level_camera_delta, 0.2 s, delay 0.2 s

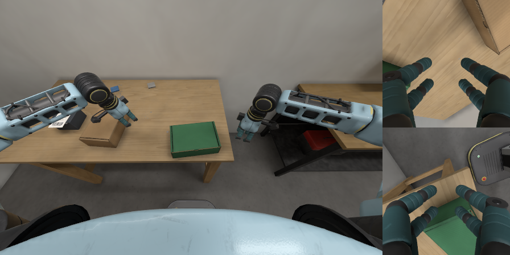R 231 497 297, -1 100 1, -39 1 -92, 26, tips 19 -21 131, 19 21 131, -19 21 131, -19 -21 131. L -286 457 362, 0 96 28, -69 -20 69, 40, tips 18 28 131, 19 -28 131, -19 -28 131, -19 28 131. Base. Head 0 56. Camera 1495, 0 83 56, 100 0 0

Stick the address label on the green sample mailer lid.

R537495505498440499499t500500500i500499500m500499500r500500500 L403499479562556537501t500500500i500499499m500499500r500501500 B500500500 E500499
